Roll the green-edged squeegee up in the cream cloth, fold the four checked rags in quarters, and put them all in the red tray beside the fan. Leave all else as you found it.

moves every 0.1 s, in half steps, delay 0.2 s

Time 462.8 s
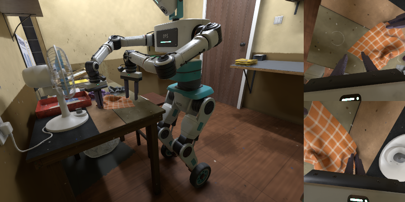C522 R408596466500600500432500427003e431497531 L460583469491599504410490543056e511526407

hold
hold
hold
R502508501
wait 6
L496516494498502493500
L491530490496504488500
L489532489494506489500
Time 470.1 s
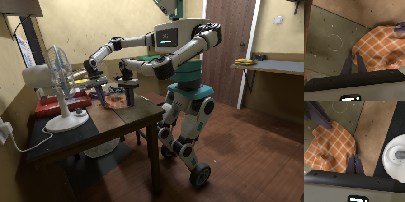C522 R414592468520597485426504433003e430500542 L458595467500600500412500547017e509528411

L500506500500500500496
hold
L503504499500500500497
hold
L500506500
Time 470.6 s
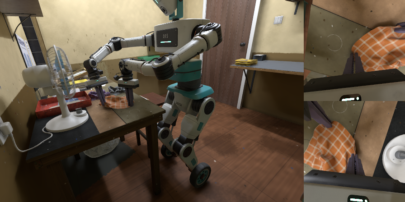C522 R414592468520597485426504433003e430500542 L458595467499600500412499547003e509528411

hold
hold
L500504500
hold
hold
hold
L500506500
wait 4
R502496501498502499500 L501498498
R505490504 L501488498501500503500
R505482504 L501476498504500506500
R509478505501502498500 L502470494504500506500
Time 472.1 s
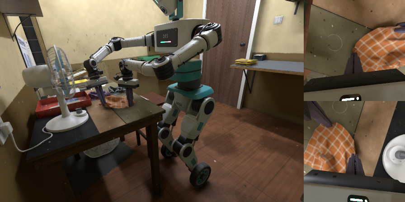C522 R415591468520597484426504433003e429500543 L458595467500600500412500547003e509528411

R513476509500506496500 L505470491504510506500
R516476515498510495500 L506470490503522508500
R517476517498510495500e501478530 L509470488503528510500
R520476516500510496500e502478529 L510472485505528510500
R518476515500510496500 L510472485505528508500
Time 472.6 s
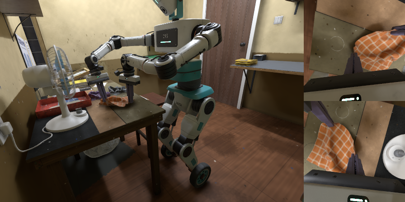C522 R417586470521596482423505437003e429497548 L459587465493600504416492554003e512526405

R519476518498510493500 L509472487503528508500
R519476518498512493500 L509472487503530510500
R519476518500512496500 L509472487503530510500
R518476515500510496500 L510472485503528508500
R518476515498510495500 L509472487505528508500
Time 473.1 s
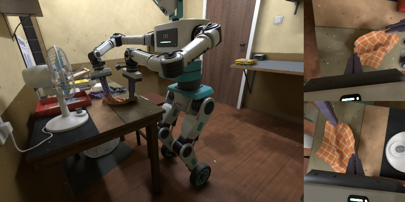C522 R422579475523595478417508445003e430493557 L461579461486598510435483574003e518523396

R520478514498510493500 L511474489503528510500
R521478512500508494500 L510476491503528510500
R524480511500508496500 L509478493501530509500
R524480509500508496500 L508480495501530509500
R524480509500506496500e507488520 L508480495501530509500e518486481
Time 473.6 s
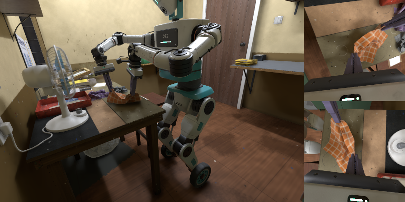C522 R428572479525593475413511453003e432490565 L464572458480596518459475588003e524520388

R524480509498506493500e507486520 L509480493502528507500
R524480511498508493500e507490520 L511480494503528508500
R524478511500508496500e507494520 L510480495503530510500
R524478509500506496500 L510480495501530509500
R524480509500506494500 L510480495501528509500
